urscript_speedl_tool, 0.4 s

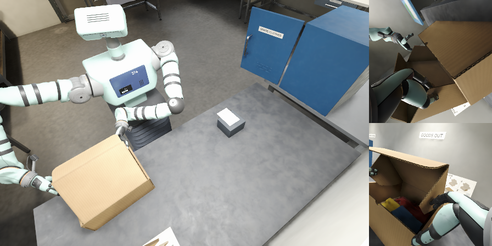R -583 764 273, 53 82 23, 70 -26 -67, 75, tips 13 -4 104, 17 83 105, 3 83 105. L -337 747 428, 65 16 -74, 74 10 67, 0, tips 13 -33 103, 18 -43 105, 4 -44 104. Base. Camera 925, -6 79 61, 100 7 0

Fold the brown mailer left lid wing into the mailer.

speedl(in_tool([-0.003, -0.004, 0.008, 0.00, 0.00, 0.00]), a=5) # right
rq_move(17) # right
set_thumb([0.000, 0.000, 0.000]) # right
set_index([0.000, 0.000, 0.000]) # right
set_middle([0.000, 0.000, 0.000]) # right
speedl(in_tool([0.012, 0.002, 0.000, 0.00, -0.04, -0.01]), a=5) # left
rq_move(255) # left
set_thumb([0.000, 0.000, 0.000]) # left
set_index([0.000, 0.000, 0.000]) # left
set_middle([0.000, 0.000, 0.000]) # left
set_base([0.000, 0.000, 0.000])
